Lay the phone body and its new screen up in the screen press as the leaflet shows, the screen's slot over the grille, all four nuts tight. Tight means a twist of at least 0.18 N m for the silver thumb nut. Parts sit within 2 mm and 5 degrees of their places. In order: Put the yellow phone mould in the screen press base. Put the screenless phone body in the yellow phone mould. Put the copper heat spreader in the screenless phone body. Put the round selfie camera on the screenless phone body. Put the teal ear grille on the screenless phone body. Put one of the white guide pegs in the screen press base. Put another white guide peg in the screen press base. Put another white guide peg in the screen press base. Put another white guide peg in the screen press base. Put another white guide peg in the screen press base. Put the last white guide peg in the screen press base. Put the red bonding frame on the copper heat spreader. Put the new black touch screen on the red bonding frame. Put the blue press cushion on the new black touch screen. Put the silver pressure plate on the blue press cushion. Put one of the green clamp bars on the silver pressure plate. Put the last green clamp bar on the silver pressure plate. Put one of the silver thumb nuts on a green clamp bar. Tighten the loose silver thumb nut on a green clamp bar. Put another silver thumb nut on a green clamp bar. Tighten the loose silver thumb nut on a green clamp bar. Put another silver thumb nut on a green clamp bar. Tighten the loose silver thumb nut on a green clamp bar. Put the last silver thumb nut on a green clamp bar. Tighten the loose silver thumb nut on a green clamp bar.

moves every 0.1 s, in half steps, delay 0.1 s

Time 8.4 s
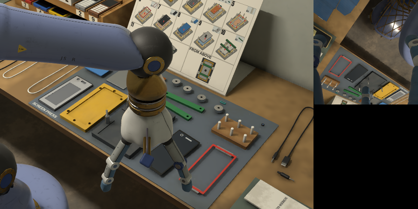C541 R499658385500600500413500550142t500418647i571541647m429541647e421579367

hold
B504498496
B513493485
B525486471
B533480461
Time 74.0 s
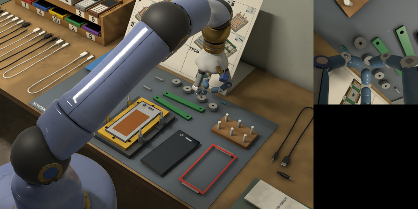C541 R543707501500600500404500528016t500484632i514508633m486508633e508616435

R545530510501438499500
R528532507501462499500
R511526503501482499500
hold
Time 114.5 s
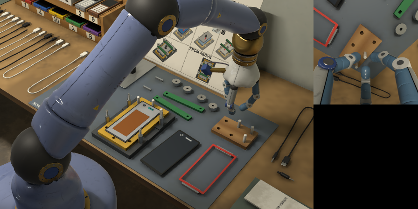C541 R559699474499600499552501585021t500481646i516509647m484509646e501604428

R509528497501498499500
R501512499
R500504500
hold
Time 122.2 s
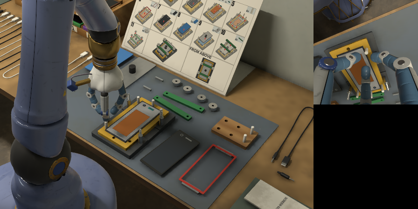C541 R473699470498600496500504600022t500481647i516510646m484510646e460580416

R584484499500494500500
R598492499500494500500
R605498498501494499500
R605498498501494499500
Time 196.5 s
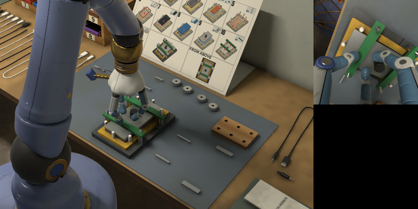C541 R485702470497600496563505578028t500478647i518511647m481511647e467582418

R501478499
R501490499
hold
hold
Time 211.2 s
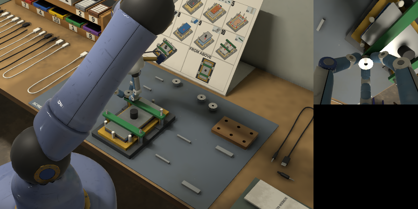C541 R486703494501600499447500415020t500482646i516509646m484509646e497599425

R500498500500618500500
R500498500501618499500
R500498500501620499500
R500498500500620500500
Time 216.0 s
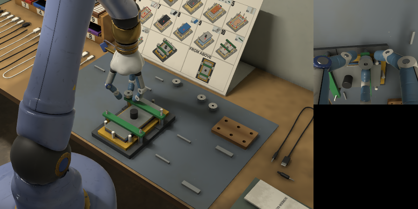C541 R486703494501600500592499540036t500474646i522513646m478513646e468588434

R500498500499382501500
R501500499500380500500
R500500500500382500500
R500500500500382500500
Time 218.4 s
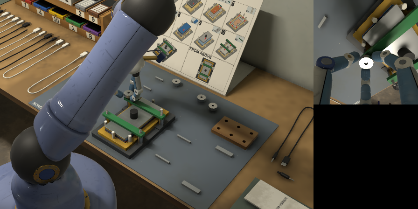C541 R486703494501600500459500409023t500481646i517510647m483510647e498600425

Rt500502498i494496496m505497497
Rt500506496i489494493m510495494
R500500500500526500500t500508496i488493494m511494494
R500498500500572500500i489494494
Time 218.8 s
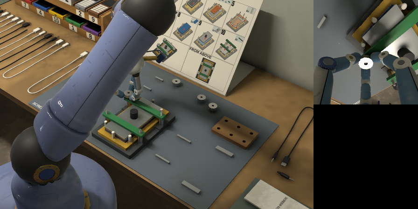C541 R486703494501600500457500410021t500482646i516509646m484509646e498600425

R500498500500606500500
R500498500500618500500t500508497i488494494m511493495
R500498500500618500500
R500498500500618500500
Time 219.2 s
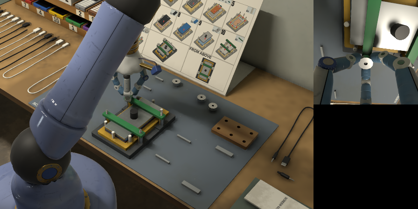C541 R486703494501600500407501463020t500482646i516509646m484509646e492596426

R500498500500618500500
R500498500500620500500
R500498500500618500500
R500500500500618500500e474492508
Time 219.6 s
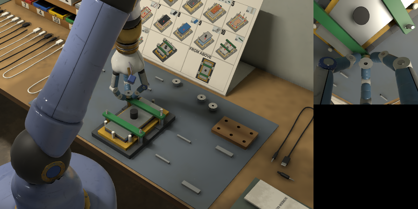C541 R486703494501600500407501537020t500482646i516509646m484509646e484592429

R500498500500618500500t500508496m510492494
R500498500500620500500
R499500499500620500500
R499498499500620500500
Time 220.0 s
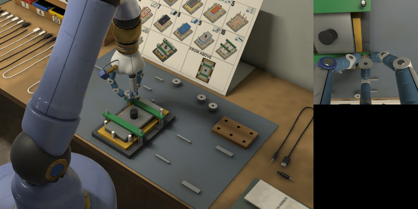C541 R486703494501600500467501594020t500482646i516508646m484509646e478590431

R500498500500618500500
R500500500500620500500
R500498500500618500500
R500498500500620500500
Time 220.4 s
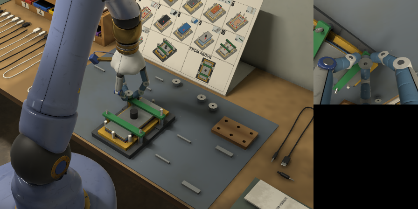C541 R486703494501600499551500586020t500482646i515509646m484508646e472589433

R500500500501620499500
R499498499501618499500
R499498499500618500500
R500500500500620500500
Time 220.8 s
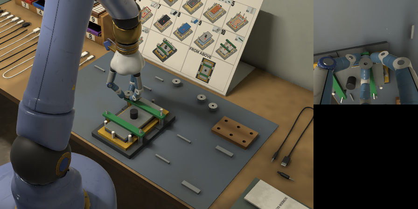C541 R486703494501600500600499507020t500482645i516509646m484509646e466588434

R500500500500618500500
R500498500500618500500e483500505
R500498500500620500500
R500500500500618497500
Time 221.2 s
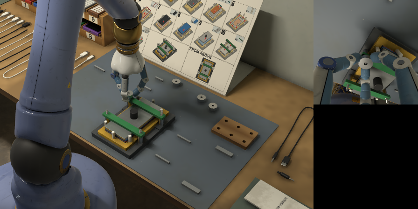C541 R486703494500600499570500428020t500482645i515509646m484508646e462588436

R500500500500594497500
R500498500500548500500
hold
hold
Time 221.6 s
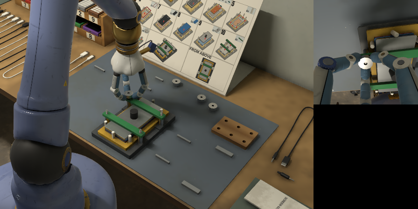C541 R486703494500600500523500403020t500482645i515509646m484508646e459589437

Rt500506497i492495496m508495496
Rt500502499i497498499m503498499
Rt500499500i501500500m499500500
Rt500499500i501501500m499501500
Rt500498500i501501500m499501500
R500500500t500498500i502501500m498501500
Rt500496500i503502500m497502500
Rt500497500i503502500
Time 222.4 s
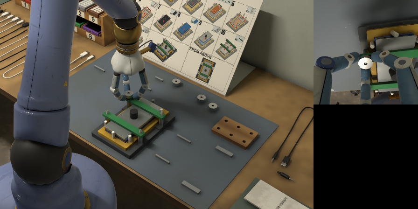C541 R486703494501600500524499403025t500479646i518510646m482510646e459589437

Rt500497500i503502500m497502500
Ri503501500
R500500500500492500500t500498501i502501500
R500500500500452500500
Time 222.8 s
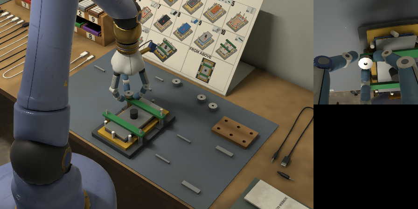C541 R486703494501600500524499403033t500476646i521512646m479512646e459589437

R500500500500410500500
R500498500500386500500
R500498500500382500500
R500498500500382500500
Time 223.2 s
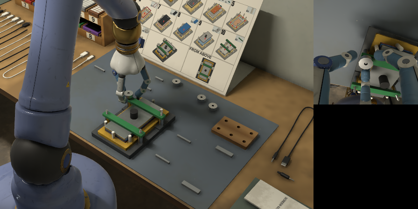C541 R486703494501600499571499429035t500474647i522513646m478512646e461588436

R501500499500382500500
R500500500499380501500
R500500500499380501500
R500500500500382500500e531502490
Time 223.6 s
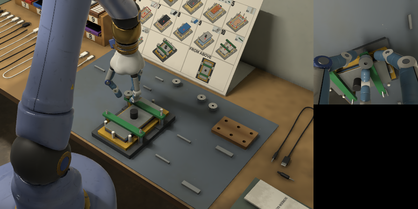C541 R486703494501600499600499508035t500474647i522513646m478512646e466588435

R501500499500382500500
R500498500499382501500
R499498501499382501500
R500500500500382500500
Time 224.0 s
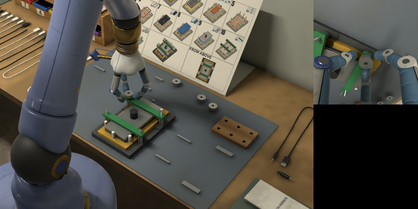C541 R486703494501600499559500581035t500474647i522513646m478512646e472589433

R501500499500382500500
R500500500499380501500
R500500500499380501500
R500500500500380500500
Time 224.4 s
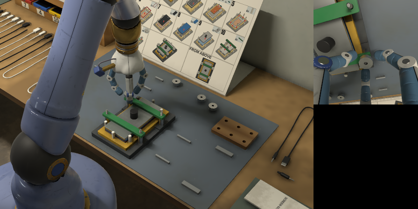C541 R486703494501600499477501597035t500474647i522513646m478512646e477590431

R500498500500382500500
R500500500500382500500
R500500500500380500500
R500500500500380500500
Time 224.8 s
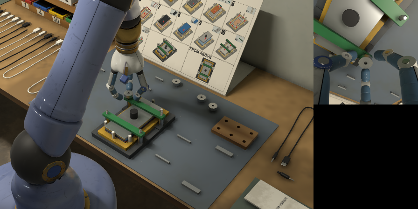C541 R486703494501600500411501545035t500474647i522513646m478512646e483592429

R500498500500382500500
R500500500500382500500e544522489
R500500500500382500500
R501500499500382500500
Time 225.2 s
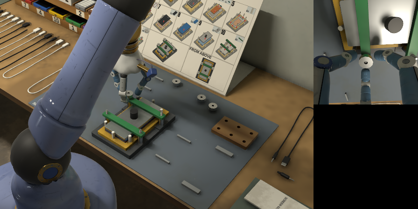C541 R486703494501600500404501471035t500474647i522513646m478512646e491595427

R500498500500390500500
R500500500500430500500
R500500500500472500500
hold
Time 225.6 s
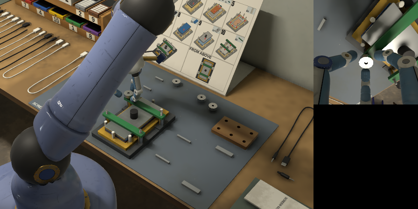C541 R486703494501600500457500410035t500474647i522513646m478512646e498600425

hold
Rt500503500i498499500m502499500
Rt500509500i493496500m507496500
Rt500512500i490494500m510495500
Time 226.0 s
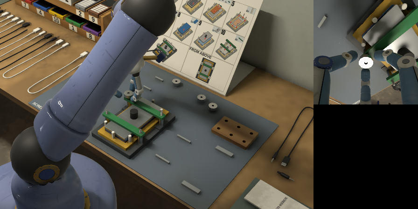C541 R486703494501600500459500409033t500476647i521512646m479512646e498600425

Rt500502499i498499499m502499499
Rt500504498i494497497m505498498
Rt500507496i490494494m508495495
R500500500500508500500
R500500500500548500500m508495496
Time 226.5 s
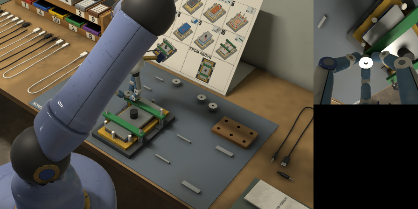C541 R486703494501600500459500409021t500482646i517510646m484509646e498600425

R500500500500592500500
R500498500500616500500t500507497
R500498500500618500500t500508496i490494495m508494495
R500500500500620500500t500509496i488494495m509493495
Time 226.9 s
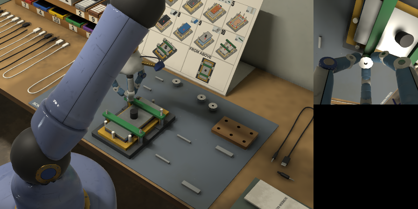C541 R486703494501600500417500444020t500482646i516509646m485509645e493596426

R500500500500620500500i488493494m510492495
R500498500500618500500
R500498500500618500500
R500500500500618500500t500510496
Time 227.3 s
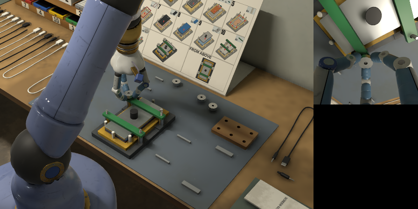C541 R486703494501600500404501526020t500482646i516509646m485509645e485592428

R500500500500620500500
R500498500500620500500
R499500499500618500500e479494506
R499500499500618500500
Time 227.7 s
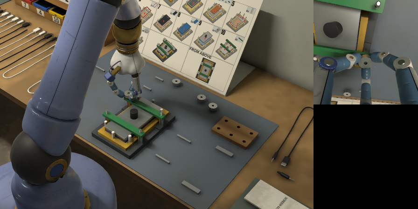C541 R486703494501600500458501591020t500482646i516509646m485509646e478590431

R500500500500618500500
R500500500500620500500m509491494
R500500500500620500500
R500500500500618500500
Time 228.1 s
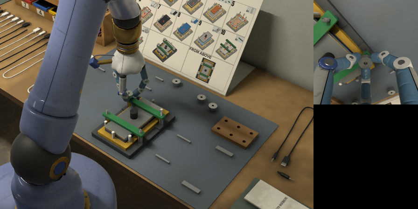C541 R486703494501600499541500591020t500482646i516509646m485509646e473589432

R500500500500618500500
R500500500501618499500
R500500500501620499500
R500500500500620500500
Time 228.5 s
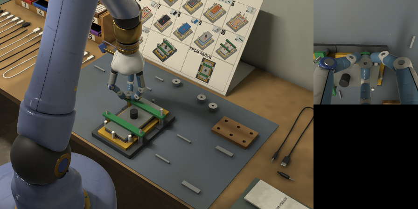C541 R486703494500600500596500528020t500482646i516509646m484508646e468588434

R500500500500618500500
R500500500499618499500
R500500500499618499500
R500500500501618499500
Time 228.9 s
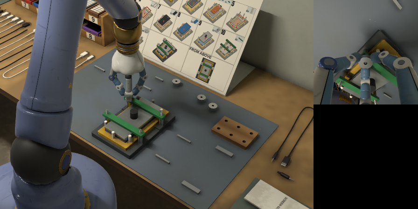C541 R486703494500600499583499445020t500482646i516509646m484508646e463588436

R500500500501612499500
R500500500500572500500
hold
Rt500510495i490492494
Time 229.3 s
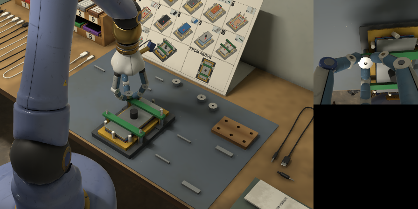C541 R486703494500600500525500403020t500482646i516509646m484508646e458588438

Rt500507497i494494497m506494497
Rt500505498i496496498m504496498
Rt500502499i498499499m502499499
Rt500499500i500501500m500500499
R500500500t500499500i501501500m499500500
Rt500498500m499500500
Rt500498500i502501500m498501500
Rt500495500i504502500m495503500
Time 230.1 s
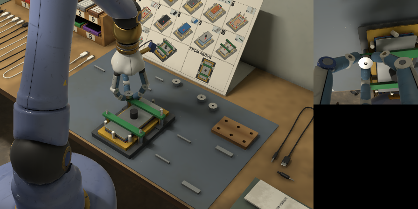C541 R486703494500600500524500403024t500480646i517510646m483510646e458589438

Rt500495500i504502500
Rm497502501
Ri502501500
R500500500500492500500
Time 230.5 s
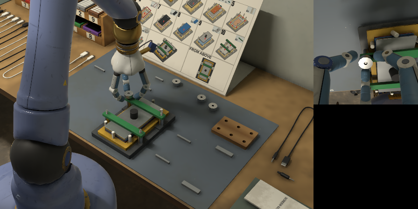C541 R486703494500600500524499403034t500475646i521512646m478512646e458589438

R500500500500452500500e516500493
R500498500500410500500
R500498500500386500500
R500500500500380500500
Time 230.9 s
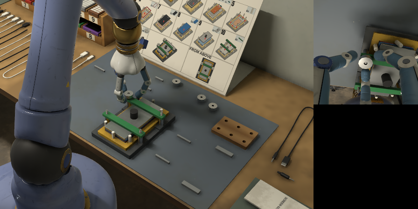C541 R486703494501600499554499416035t500475646i522513646m478513647e461588437

R500500500500382500500
R500498500500382500500
R500498500500382500500
R500500500499382501500
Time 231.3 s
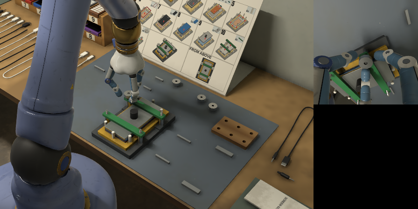C541 R486703494501600500600499497035t500474646i522513646m478513647e465588435

R500500500499382501500
R500500500499380501500
R500500500500380500500
R500500500500382500500
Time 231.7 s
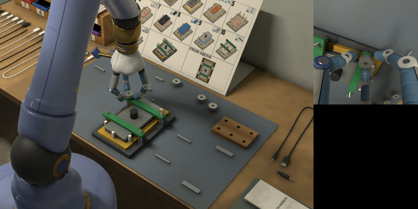C541 R486703494501600499567500574035t500474646i522513646m478513647e470589433

R500500500499382501500e531504490
R500498500499380501500
R501498499500382500500
R499500499500382500500
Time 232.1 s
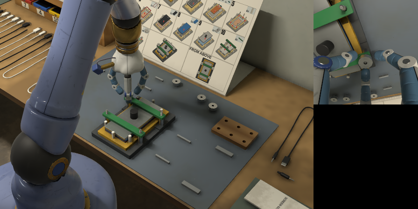C541 R486703494501600499487501599035t500474646i522513646m478513647e475590431

R500500500500380500500
R501500501499382501500
R500500500499382501500
R500500500500380500500
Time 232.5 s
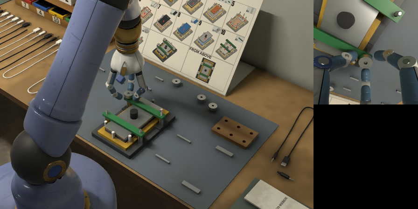C541 R486703494501600499416501554035t500474646i522513646m478513647e481591429

R499500499500382500500e540516487
R499500499500382500500
R500500500500382500500
R500498500500380500500
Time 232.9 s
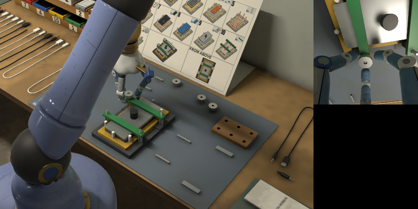C541 R486703494501600499404501472035t500474646i522513646m478513647e489594427

R500498500500382500500
R501500499500390500500
R500500500500430500500
R500500500500474500500
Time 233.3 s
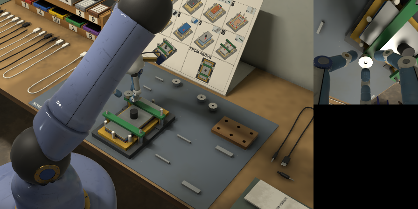C541 R486703494501600499448500414035t500474646i522513646m478513647e497599425

R500500500500496500500
hold
Rt500502500i499499500m503499500
Rt500508500i494496500m508496500
Rt500512500i491494500m511494500
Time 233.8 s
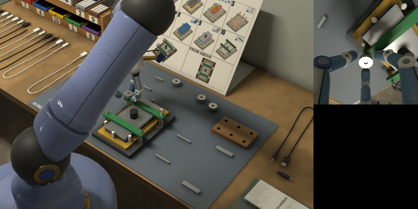C541 R486703494501600500459500409034t500475646i522513646m478512647e498600425

Rt500511500i490494500m507496500
Rt500501500i499500500m502499499
Rt500508495i490495494m511493493
Rt500516490i481489487m521487486
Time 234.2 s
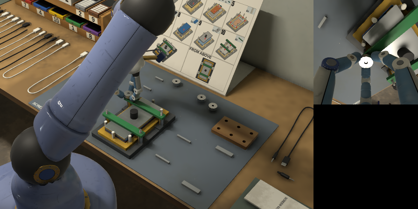C541 R486703494501600500459500409022t500482648i517510648m484510648e498600425

Rt500522487i474485482m527484481
R500498500500508500500i475486483
R500498500500544500500t500520489
R499498499500586500500i475488484
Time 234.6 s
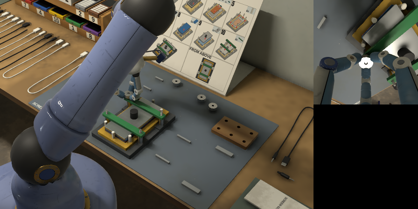C541 R486703494501600500457500410018t500483646i516508646m486509646e498600425

R499498499500608500500
R499498499500610500500
R499498499500610500500
R499498499500612500500
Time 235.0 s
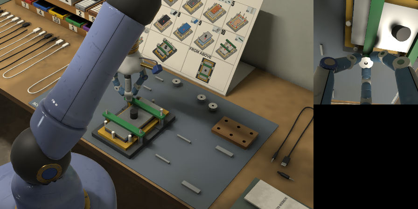C541 R486703494501600500409500458018t500483646i516507646m486509646e491595427

R500498500500612500500i474490484m525483482
R500498500500612500500
R500498500500612500500
R499498501500610500500
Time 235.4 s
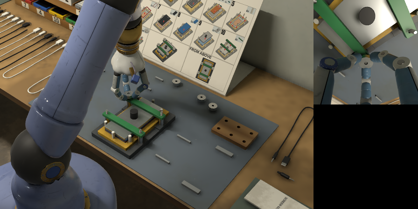C541 R486703494500600500407501537018t500483646i516508646m486509646e484592429

R499498501500610500500
R499498501500612500500e477494508
R500498500500612500500
R500498500500612500500
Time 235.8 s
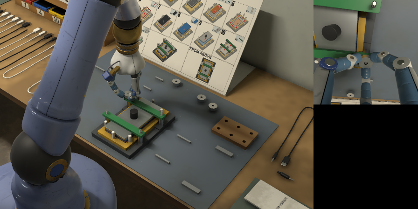C541 R486703494500600500463500593018t500483646i516508646m485509646e478590430

R500498500500612500500
R500498500500610500500
R500498500500610500500
R500498500500612500500
